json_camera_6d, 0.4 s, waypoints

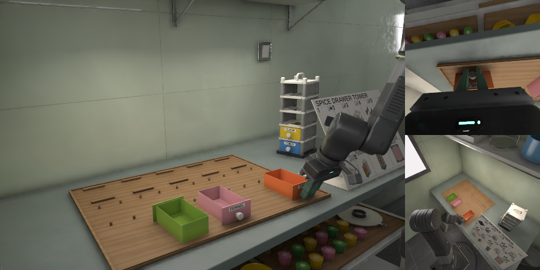R 297 164 914, -22 78 58, -85 15 -51, 17. Base. Camera 410, -3 -97 -24
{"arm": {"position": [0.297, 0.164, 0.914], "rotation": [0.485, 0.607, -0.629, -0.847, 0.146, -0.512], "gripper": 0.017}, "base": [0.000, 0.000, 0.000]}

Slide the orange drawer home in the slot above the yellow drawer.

{"arm": {"position": [0.293, 0.129, 0.915], "rotation": [0.474, 0.611, -0.634, -0.854, 0.145, -0.499], "gripper": 0.001}, "base": [0.000, 0.000, 0.000]}
